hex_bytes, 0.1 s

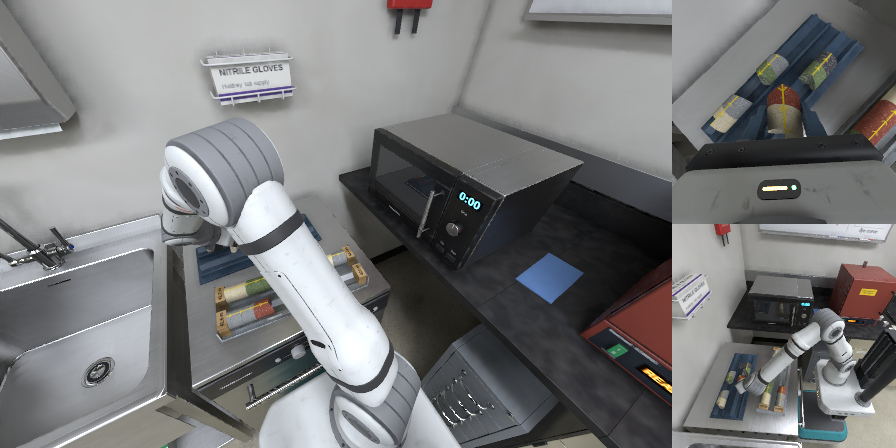R -316 545 533, 18 77 62, 96 0 -28, 47. Base. Camera 673, 0 67 74, 100 0 0

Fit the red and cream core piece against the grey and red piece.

7F08397DE8DE7BF6DFAA2800800800
